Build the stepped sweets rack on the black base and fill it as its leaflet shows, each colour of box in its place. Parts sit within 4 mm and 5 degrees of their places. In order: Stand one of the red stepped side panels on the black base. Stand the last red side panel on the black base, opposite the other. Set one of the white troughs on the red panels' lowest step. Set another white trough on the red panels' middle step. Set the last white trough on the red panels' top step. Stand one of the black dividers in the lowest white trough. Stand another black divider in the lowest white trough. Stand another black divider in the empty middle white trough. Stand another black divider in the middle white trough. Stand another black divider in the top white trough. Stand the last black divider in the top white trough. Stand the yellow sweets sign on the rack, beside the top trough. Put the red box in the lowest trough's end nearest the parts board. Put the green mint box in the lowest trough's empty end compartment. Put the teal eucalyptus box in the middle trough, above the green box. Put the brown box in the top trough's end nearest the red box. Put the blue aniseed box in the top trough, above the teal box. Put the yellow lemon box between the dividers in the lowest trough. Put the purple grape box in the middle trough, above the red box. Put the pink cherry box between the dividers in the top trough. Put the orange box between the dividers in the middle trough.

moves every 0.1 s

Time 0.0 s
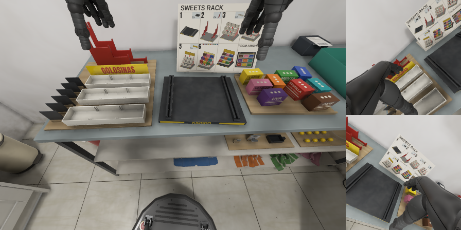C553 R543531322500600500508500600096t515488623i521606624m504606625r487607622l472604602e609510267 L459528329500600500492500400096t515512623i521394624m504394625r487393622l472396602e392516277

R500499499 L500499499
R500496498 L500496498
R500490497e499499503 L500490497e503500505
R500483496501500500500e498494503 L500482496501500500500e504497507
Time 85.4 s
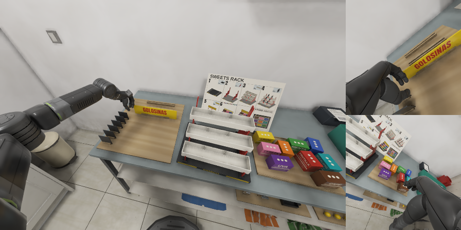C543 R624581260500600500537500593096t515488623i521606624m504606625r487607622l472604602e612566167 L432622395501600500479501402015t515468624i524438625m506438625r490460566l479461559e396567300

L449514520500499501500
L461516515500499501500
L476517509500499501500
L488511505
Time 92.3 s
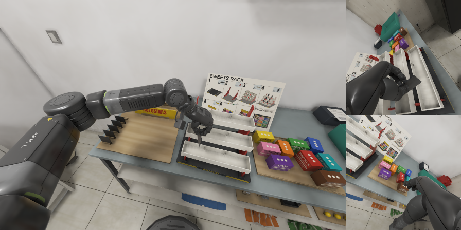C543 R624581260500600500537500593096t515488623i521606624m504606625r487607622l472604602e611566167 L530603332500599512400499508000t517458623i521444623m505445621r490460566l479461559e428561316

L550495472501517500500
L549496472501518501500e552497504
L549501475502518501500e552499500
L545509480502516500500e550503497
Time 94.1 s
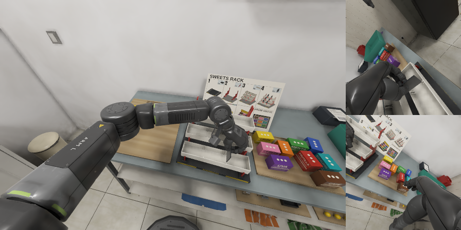C543 R624581261500600500537500593096t515488623i521606624m504606625r487607622l472604602e611566167 L560617323502599514407496537000t517458623i521444623m505445621r490460566l479461559e461569316

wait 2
L499501501
L499502501
L499503501499501500500
L499503501499501501500
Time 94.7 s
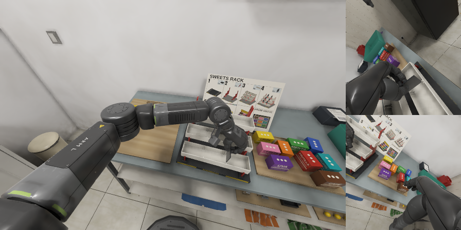C543 R624581261500600500537500593096t515488623i521606624m504606625r487607622l472604602e611566167 L560618323502599514407497538000t517458623i521444623m505445621r490460566l479461559e461570316

L499504501
L499505501
L500504500
L500502499
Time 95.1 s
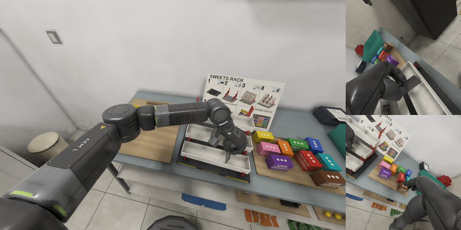C543 R624581261500600500537500593096t515488623i521606624m504606625r487607622l472604602e611566167 L560620323501599514408496538000t517458623i521444623m505445621r490460566l479461559e461571316

L498501499
L497502500
L498503502496500501500
L501504504491500502500
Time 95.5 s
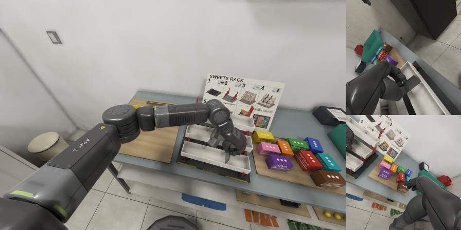C543 R624581261500600500537500593096t515488623i521606624m504606625r487607622l472604602e611566167 L560621322501599512408496538000t517458623i521444623m505445621r490460566l479461559e461572316

L502504505490500503500
L502503505492500503500
L500504505493500502500
L499505505493500502500
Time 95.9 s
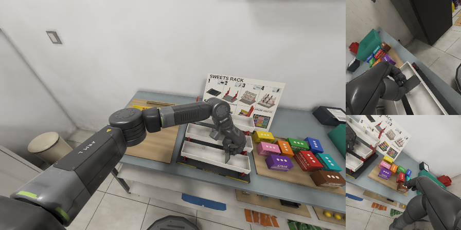C543 R624581261500600500537500593096t515488623i521606624m504606625r487607622l472604602e611566167 L560623324497600500408497539000t517458623i521444623m505446621r490460566l479461559e466573314

L499507504495500501500
L500509503
L500512502
L500512502
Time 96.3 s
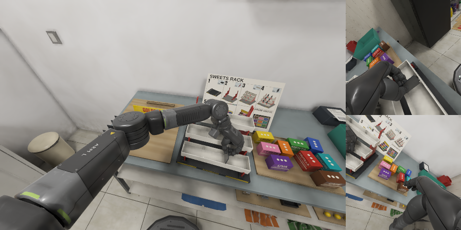C543 R624581261500600500537500593096t515488623i521606624m504606625r487607622l472604602e611566167 L560626324496600496408498539000t517458623i521444623m505446621r490460566l479461559e468576313

L499508501
Li500506498
hold
L499502502
Li499507497
